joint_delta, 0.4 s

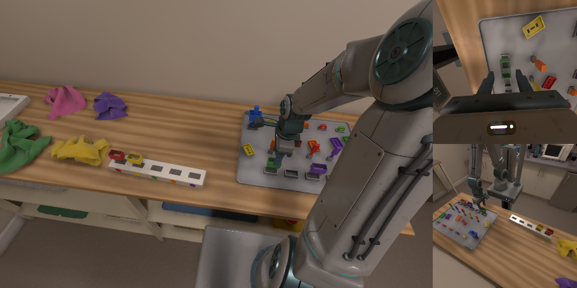R joints 15 17 18 130 -8 35 -79, 428 11 985, 0 1 -100, 100 -2 -1, 48. Torso joints 569. Base. Camera -2 161 1573, 60 9 -79, 15 -99 0

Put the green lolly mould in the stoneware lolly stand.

R497512497502491487502500 B500500500
